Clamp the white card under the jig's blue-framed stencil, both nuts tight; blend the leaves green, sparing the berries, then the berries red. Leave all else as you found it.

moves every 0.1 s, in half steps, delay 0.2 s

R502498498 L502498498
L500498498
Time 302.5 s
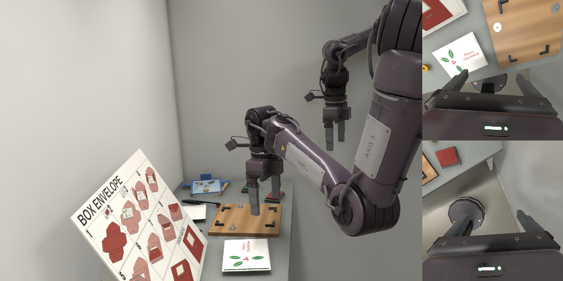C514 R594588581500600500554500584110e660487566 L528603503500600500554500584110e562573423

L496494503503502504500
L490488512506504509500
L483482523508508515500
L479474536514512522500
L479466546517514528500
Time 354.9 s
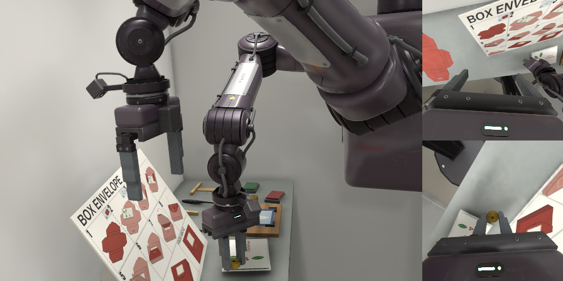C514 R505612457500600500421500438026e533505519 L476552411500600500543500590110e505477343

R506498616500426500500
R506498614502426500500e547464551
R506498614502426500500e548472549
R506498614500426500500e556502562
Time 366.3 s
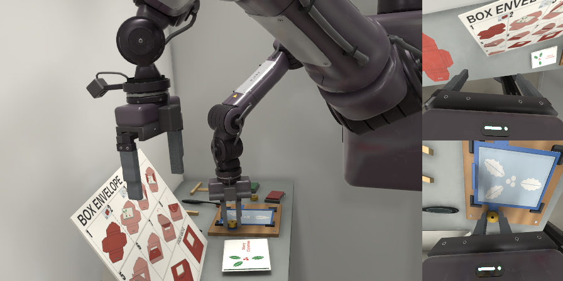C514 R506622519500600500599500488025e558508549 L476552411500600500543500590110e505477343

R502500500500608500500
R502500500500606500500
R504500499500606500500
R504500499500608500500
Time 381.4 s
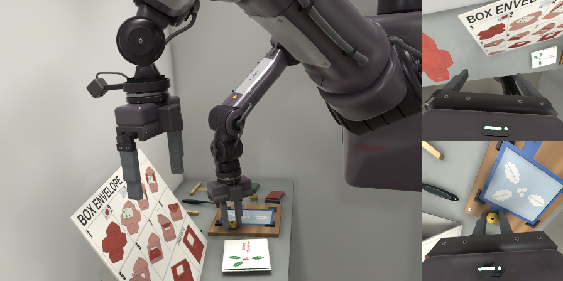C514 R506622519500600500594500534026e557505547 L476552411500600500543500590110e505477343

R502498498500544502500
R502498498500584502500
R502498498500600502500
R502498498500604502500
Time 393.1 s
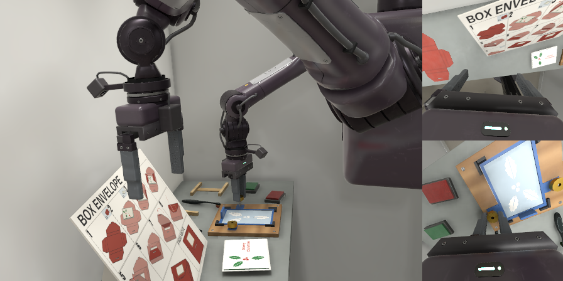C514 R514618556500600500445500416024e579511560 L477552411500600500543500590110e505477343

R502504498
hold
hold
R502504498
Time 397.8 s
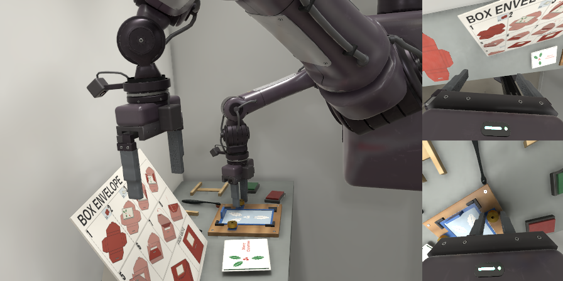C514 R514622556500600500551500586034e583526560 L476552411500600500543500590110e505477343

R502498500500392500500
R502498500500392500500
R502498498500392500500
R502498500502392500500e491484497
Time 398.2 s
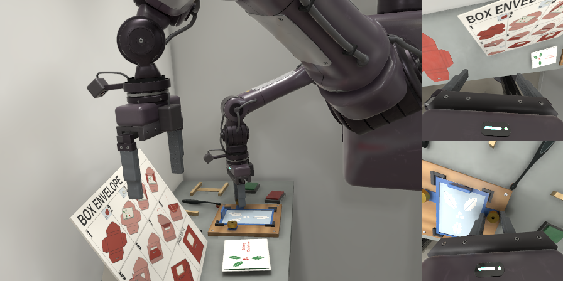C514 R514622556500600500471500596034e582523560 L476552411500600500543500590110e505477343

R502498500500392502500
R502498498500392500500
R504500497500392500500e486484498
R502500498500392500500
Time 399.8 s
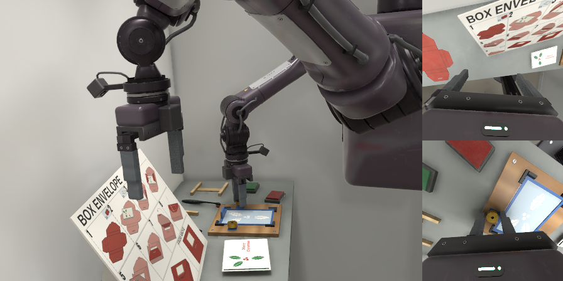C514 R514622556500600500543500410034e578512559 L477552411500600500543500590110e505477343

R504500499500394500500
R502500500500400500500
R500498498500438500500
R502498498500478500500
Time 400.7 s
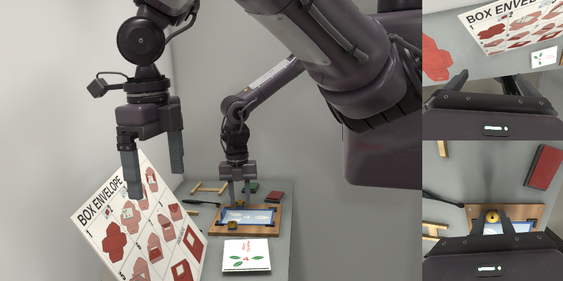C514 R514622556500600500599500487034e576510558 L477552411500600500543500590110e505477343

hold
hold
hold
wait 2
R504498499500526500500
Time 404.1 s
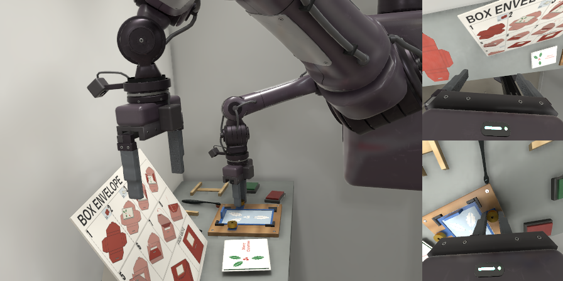C514 R514622556500600500569500572025e585532560 L477552411500600500543500590110e505477343

R502500498500540502500
hold
hold
R502500498500498500510
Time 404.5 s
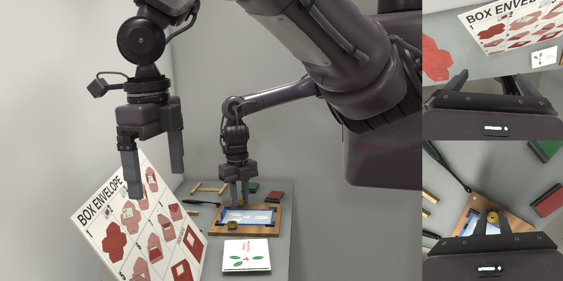C514 R514622556500600500591500541025e585534559 L476552411500600500543500590110e505477343

R502500498500498500509
hold
hold
hold
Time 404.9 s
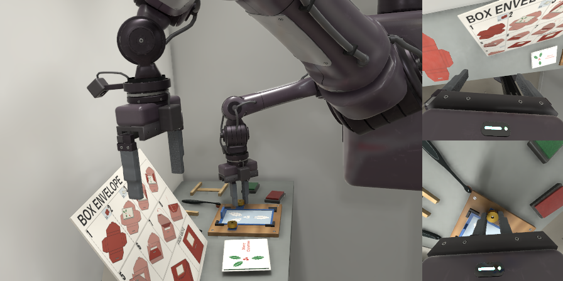C514 R514622556500600500591500541025e585534559 L477552411500600500543500590110e505477343

hold
R500498500500494502500
R502498500500456502500
R502498500500414500500e492486501
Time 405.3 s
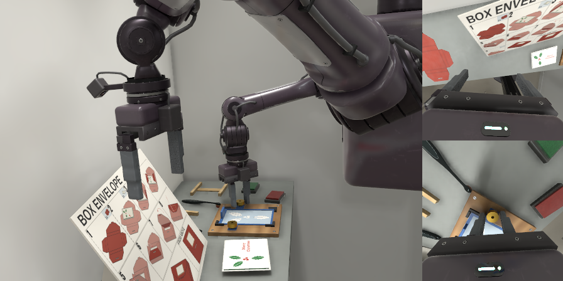C514 R514622556500600500590500543034e585534559 L476552411500600500543500590110e505477343

R502498500500396500500
R500496500500392500500
R502498498502392500500
R502498498502392500500
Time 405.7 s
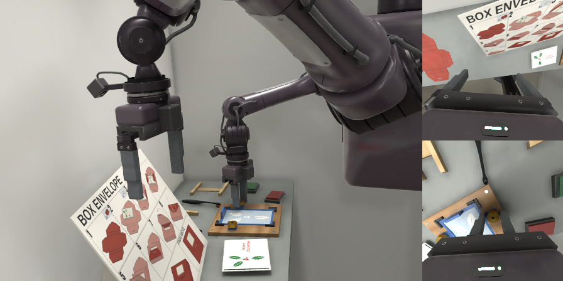C514 R514622556499600500548501588034e585531560 L476552411500600500543500590110e505477343

R502498500500392500500e488486500
R502498500500392500500
R502498498500392500500
R502500498500392500500
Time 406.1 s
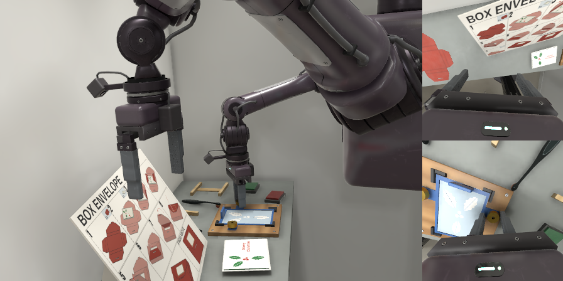C514 R514622556500600500458500591034e584528560 L476552411500600500543500590110e505477343

R500498500500392500500e492486499
R502498500500392500500
R502498498500392500500
R504498497500392500500e492484499
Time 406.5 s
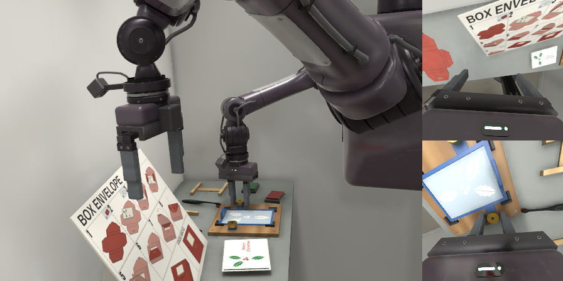C514 R514622556500600500409500541034e583526560 L476552411500600500543500590110e505477343

R502498500500392502500
R502498500500392502500
R502498500500394500500
R502498500502394500500
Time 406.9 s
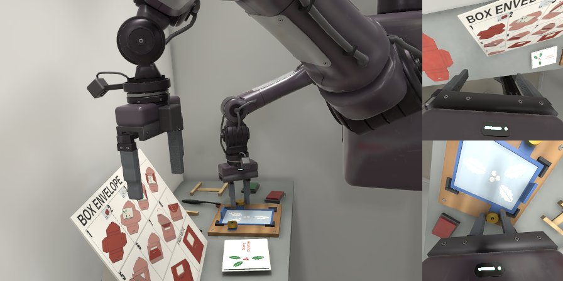C514 R514622556500600500413499451034e582522560 L476552411500600500543500590110e505477343

R502498500502392500500e489484498
R502498498500392500500
R502498498500392500500
R502498498500392500500e485480496
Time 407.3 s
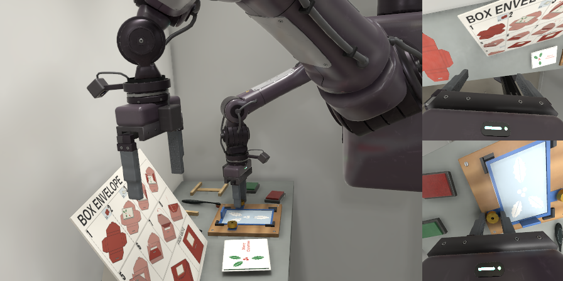C514 R514622556500600500466500406034e581520560 L476552411500600500543500590110e505477343

R502498500500392500500
R500498500500392500500
R502500500500392500500
R502498498500392500500
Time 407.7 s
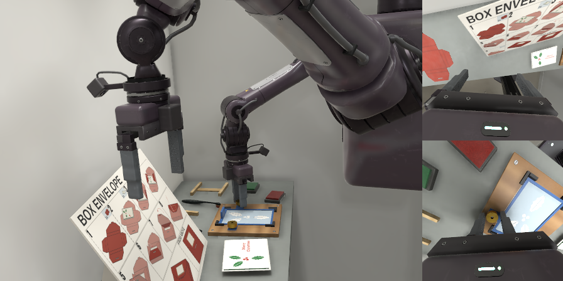C514 R514622556500600500546500411034e579516560 L476552411500600500543500590110e505477343

R502498498500392500500e485478494
R502498498500400500500
R502498500500438500500
hold
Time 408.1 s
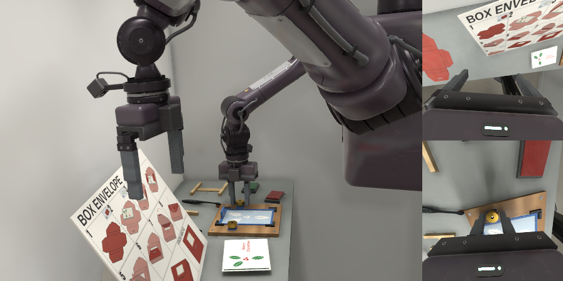C514 R514622556500600500596500473034e578512559 L477552411500600500543500590110e505477343

hold
hold
R502498500500500500466
hold
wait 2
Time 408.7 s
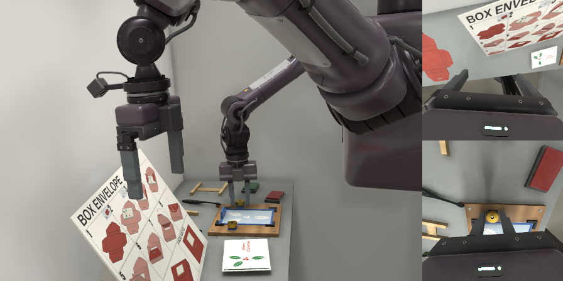C514 R514622556500600500600500491034e577511559 L476552411500600500543500590110e505477343

R504500497
hold
R504500497500524500500
R504500497500568500500
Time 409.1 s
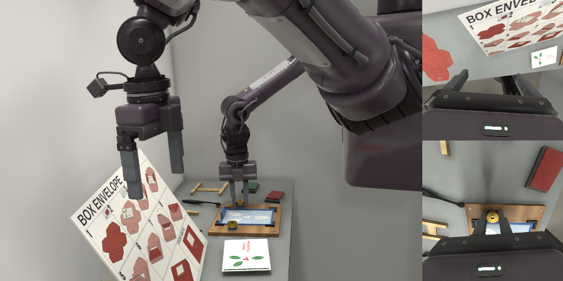C514 R514622556500600500600500490026e577511559 L476552411500600500543500590110e505477343

R504500497500598500500
R504500497500608500500
R504500497500610500500
R504500497500608500500e500514500
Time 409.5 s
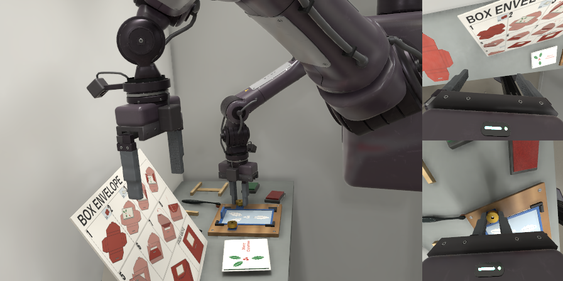C514 R514622556500600500580500440026e578513559 L476552411500600500543500590110e505477343

R504500497500608500500
R504500497500608500500
R504500497500608500500
R504500497500608500500
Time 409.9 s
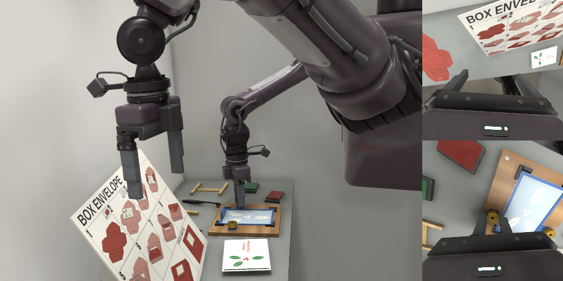C514 R514622556500600500500500400026e580518560 L476552411500600500543500590110e505477343

R504500497500608500500
R504500497500608500500
R503500495500608500500e498512498
R503500495500608500500
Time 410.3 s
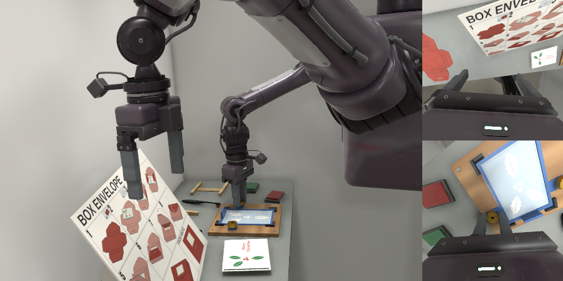C514 R514622556500600500427500432026e582522560 L476552411500600500543500590110e505477343

R503500495500608500500
R503500495500608500500
R503500495500608500500
R503500495500608500500e498510498
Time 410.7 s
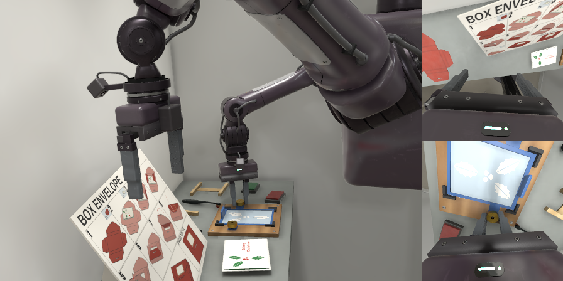C514 R514622556500600500400500497026e582524560 L476552411500600500543500590110e505477343

R501500496500608500500
R501500496500608500500
R501500496500606500500
R501500496500608500500
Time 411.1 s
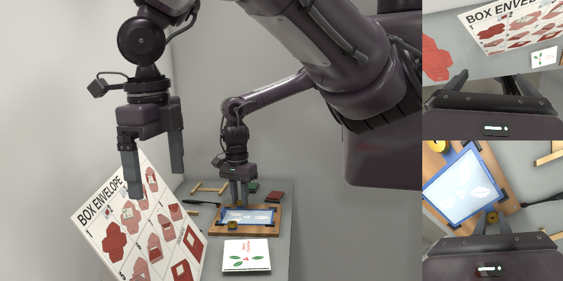C514 R514622556500600500430500572026e583527560 L477552411500600500543500590110e505477343

R501500496500608500500
R501500496500608500500e500506498
R501500496500608500500
R501500496500608500500
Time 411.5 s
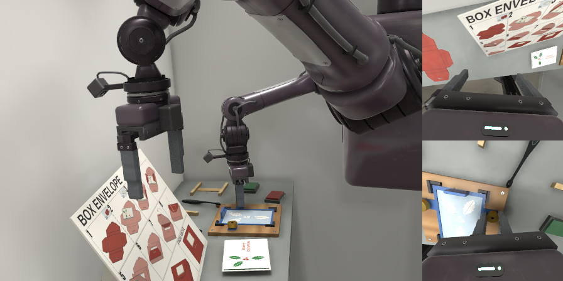C514 R514622556500600500505500600026e584530560 L477552411500600500543500590110e505477343

R501500496500608500500
R501500496500608500500
R502500498500582500500
R502500498500538500500
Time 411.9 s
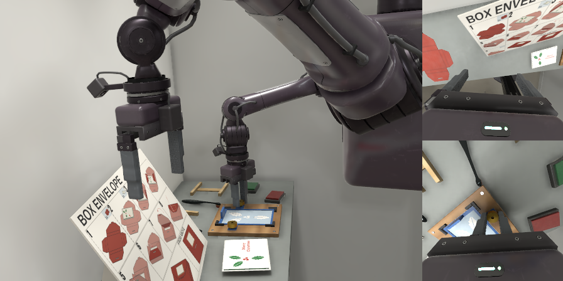C514 R514622556500600500577500564026e585532560 L477552411500600500543500590110e505477343

R502500498500510500500
hold
hold
R502500498500500500510
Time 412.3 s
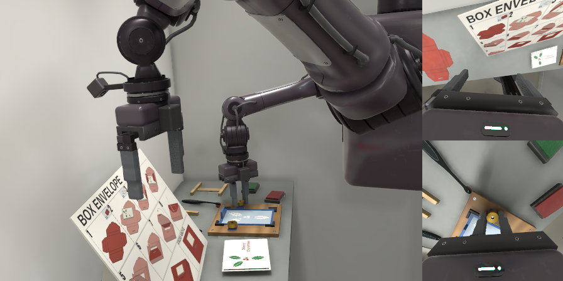C514 R514622556500600500591500541026e585534559 L477552411500600500543500590110e505477343

R502500498500500500508
hold
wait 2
R502498498
R502498498500476500500
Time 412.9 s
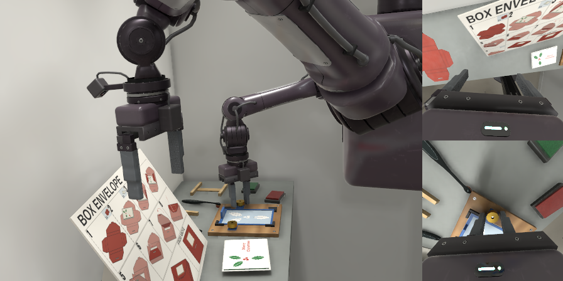C514 R514622556500600500591500541034e585534559 L476552411500600500543500590110e505477343

R502498500500432500500e494488501
R502498500500402500500
R502498500502394500500
R500498498500392500500
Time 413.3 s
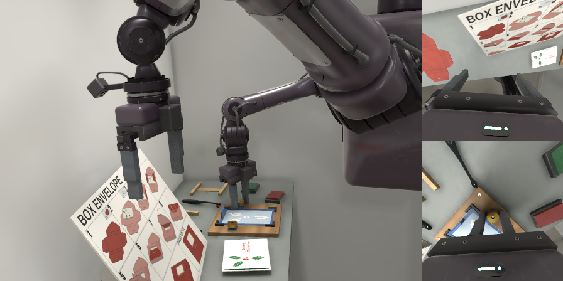C514 R514622556500600500565500576034e585532560 L476552411500600500543500590110e505477343

R502498498500392500500
R502498500500392500500e494484501
R502498500500392500500
R502498500500392500500
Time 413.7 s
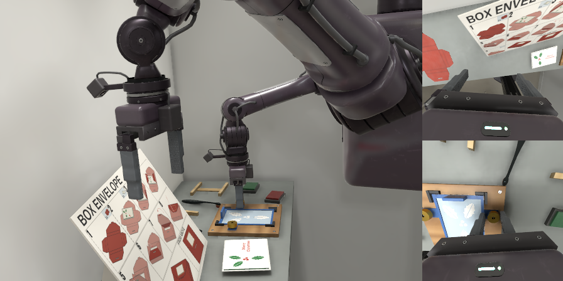C514 R514622556500600500489500599034e584530560 L476552411500600500543500590110e505477343

R502498498500392500500
R502498500500392500500
R502498498500392502500e488486500
R502500498500392500500
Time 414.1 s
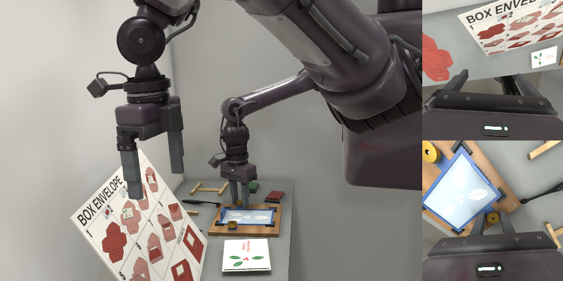C514 R514622556500600500426500567034e583528560 L476552411500600500543500590110e505477343

R502498500500392500500
R502498500500392500500
R502498500500392500500e494484499
R502498498500392502500
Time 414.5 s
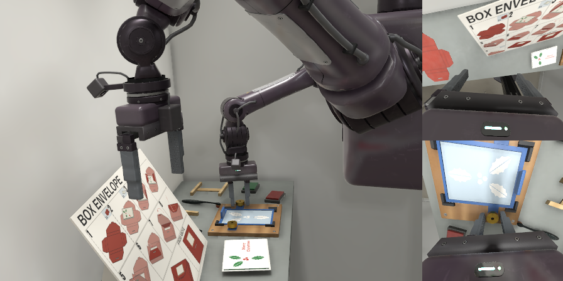C514 R514622556500600500400500491034e582525560 L476552411500600500543500590110e505477343

R502498498500392500500
R504498499500394500500
R500498500500394500500e485482496
R502498500500392500500
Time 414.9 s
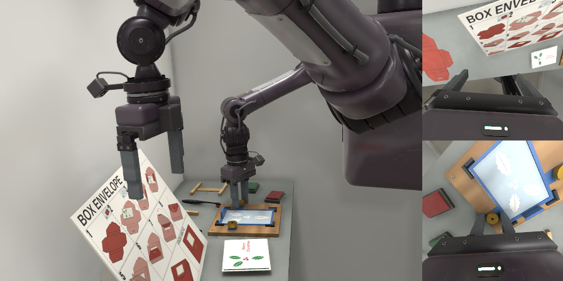C514 R514622556500600500439500421034e581522560 L477552411500600500543500590110e505477343

R502498498500392500500
R504500499500392500500
R502498500500392500500
R502498498500392500500e485478496
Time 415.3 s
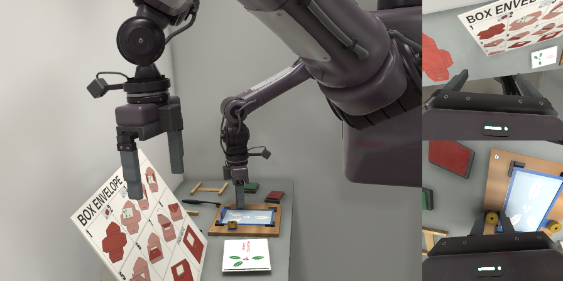C514 R514622556500600500526500403034e580517560 L476552411500600500543500590110e505476343

R502498498500392500500
R502498500500392500500
R502498500500392500500
R502498500500416500500
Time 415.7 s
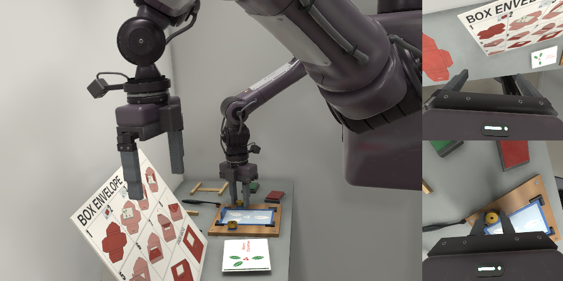C514 R514622556500600500583500445034e578514559 L476552411500600500543500590110e505477343

R502498498500460500500
hold
hold
hold
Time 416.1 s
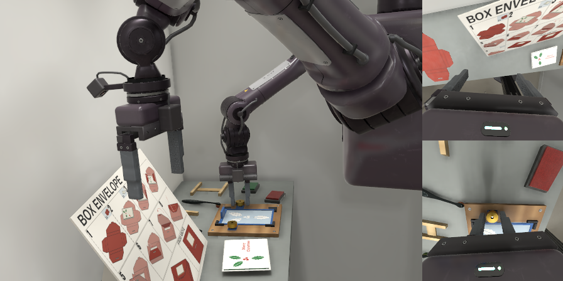C514 R514622556500600500600500490034e577511559 L476552411500600500543500590110e505477343

R502500500500500500466
hold
hold
hold
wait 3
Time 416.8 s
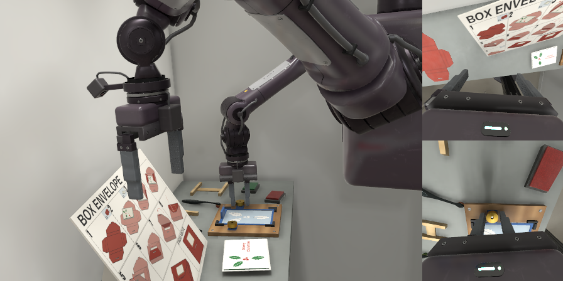C514 R514622556500600500600500490026e577511559 L476552411500600500543500590110e505477343

hold
R504498497500524500500
R504498497500564500500
R504498497500592500500
R504498497500600500500e500514500
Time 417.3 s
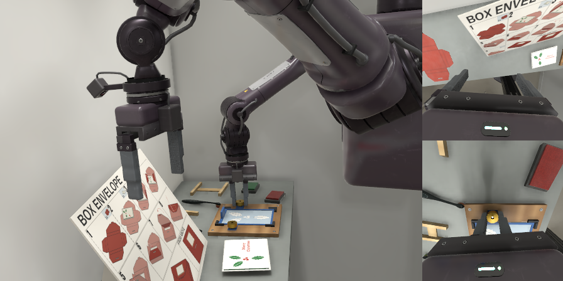C514 R514622556500600500599500483024e577512559 L476552411500600500543500590110e505477343

R504498497500602500500
R504498497500602500500
R504498497500602502500
R504498497500602502500
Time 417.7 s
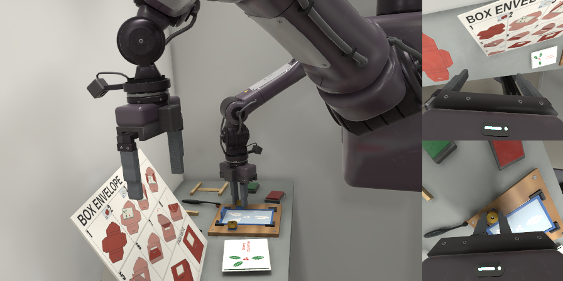C514 R514622556500600500563500422024e578515559 L476552411500600500543500590110e506478343

R504498497500602500500
R504498497500602500500e496510499
R504498497500602500500
R504498497500602500500
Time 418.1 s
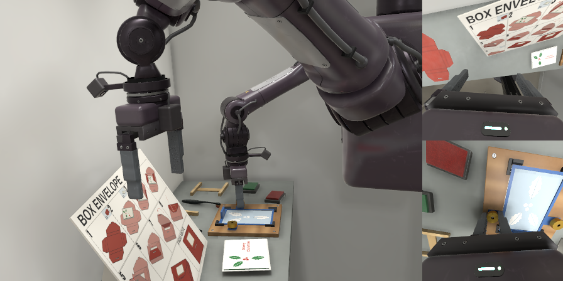C514 R514623556500600500491500400024e580519560 L476552411500600500543500590110e506477343

R503498495500602500500
R503498495500602500500
R503498495500600500500
R503498495500602500500
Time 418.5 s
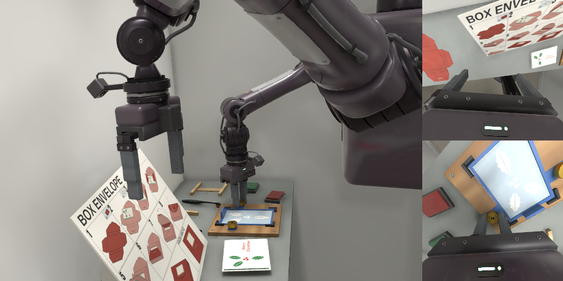C514 R514623556500600500424500435024e581522560 L476552411500600500543500590110e505477343

R503498495500602502500
R503498495500602502500e496512499
R503498495500602502500
R501498496500600502500
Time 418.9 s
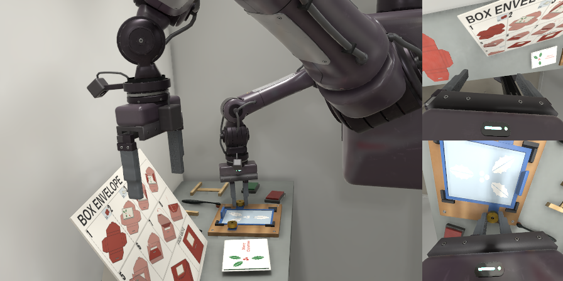C514 R514623556500600500401500515024e583526560 L476552411500600500543500590110e505477343

R501498496500600502500
R501498496500602502500
R501498496500604502500e496508499
R501498496500606500500
